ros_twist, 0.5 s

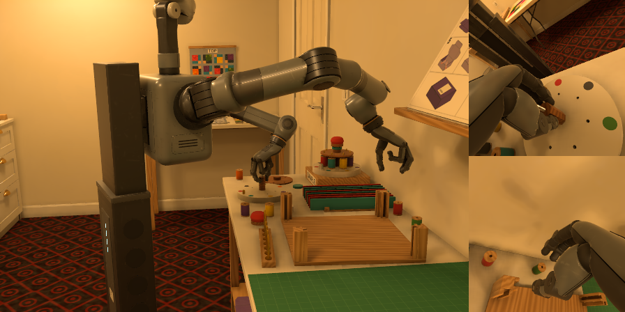R 659 -295 183, 0 0 -100, 70 -71 0, 44, tips 16 17 124, 26 77 125, 6 77 125, -13 40 67. L 452 162 69, 0 0 -100, 100 2 0, 17, tips 16 -29 123, 25 -62 124, 6 -62 124, -13 -41 57. Base. Camera -426 -1402 560, 43 88 -22, 90 -44 -2

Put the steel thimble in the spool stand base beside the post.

right_twist: {linear: {x: 0.000, y: 0.000, z: 0.000}, angular: {x: 0.00, y: 0.00, z: 0.00}}
right_gripper: {position: 0.044}
right_thumb: {thumb_x: 0.000, thumb_y: 0.000, thumb_z: 0.000}
right_index: {index_x: 0.000, index_y: 0.000, index_z: 0.000}
right_middle: {middle_x: 0.000, middle_y: 0.000, middle_z: 0.000}
right_ring: {ring_x: 0.000, ring_y: 0.000, ring_z: 0.000}
left_twist: {linear: {x: 0.004, y: 0.001, z: 0.000}, angular: {x: 0.00, y: 0.00, z: -2.08}}
left_gripper: {position: 0.002}
left_thumb: {thumb_x: 0.000, thumb_y: 0.005, thumb_z: 0.004}
left_index: {index_x: 0.000, index_y: -0.004, index_z: 0.002}
left_middle: {middle_x: 0.000, middle_y: -0.004, middle_z: 0.002}
left_ring: {ring_x: 0.000, ring_y: -0.002, ring_z: -0.002}
cmd_vel: {linear: {x: 0.000, y: 0.000}, angular: {z: -0.002}}
